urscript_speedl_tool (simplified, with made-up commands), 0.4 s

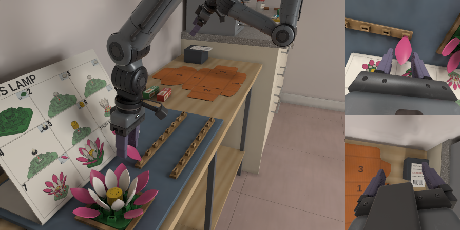R 112 304 1568, -48 79 39, 20 -33 92, 94. L -125 451 680, -11 99 5, -40 0 -92, 46. Base. Camera 512, 0 46 89, 100 0 0

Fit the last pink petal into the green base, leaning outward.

right: speedl(in_tool([0.000, 0.000, 0.000, 0.00, 0.00, 0.00]), a=5)
right: rq_move(0)
left: speedl(in_tool([0.002, -0.001, 0.003, 0.00, 0.02, 0.00]), a=5)
left: rq_move(131)
set_base([0.000, 0.000, 0.000])
